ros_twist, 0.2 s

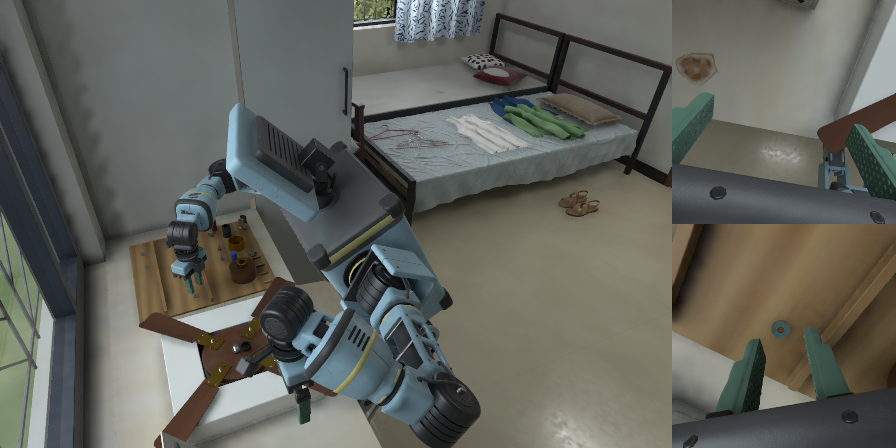R 450 -267 51, 0 -1 -100, -70 -72 1, 33. L 333 400 305, 0 0 -100, 0 -100 0, 110. Base. Camera 479 947 1089, -32 -75 -58, -92 39 0

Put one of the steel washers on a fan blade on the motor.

right_twist: {linear: {x: 0.000, y: 0.004, z: -0.006}, angular: {x: 0.00, y: 0.00, z: 0.00}}
right_gripper: {position: 0.030}
left_twist: {linear: {x: 0.000, y: 0.000, z: 0.000}, angular: {x: 0.00, y: 0.00, z: 0.00}}
left_gripper: {position: 0.110}
cmd_vel: {linear: {x: 0.000, y: 0.000}, angular: {z: 0.00}}
